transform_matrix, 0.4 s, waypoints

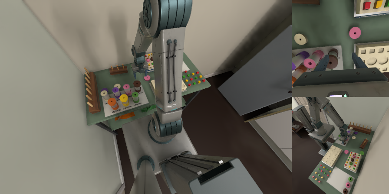R 482 -13 138, 0 0 -100, -2 -100 0, 74. Base. Camera -15 128 733, 45 -17 -88, -35 -94 0
matrix: 1.000 -0.020 -0.002 0.482 -0.020 -1.000 -0.001 -0.013 -0.002 0.001 -1.000 0.138; gripper: 0.074
base: 0.000 0.000 0.000

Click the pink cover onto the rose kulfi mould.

matrix: 1.000 -0.021 -0.001 0.534 -0.021 -1.000 -0.002 -0.080 -0.001 0.002 -1.000 0.104
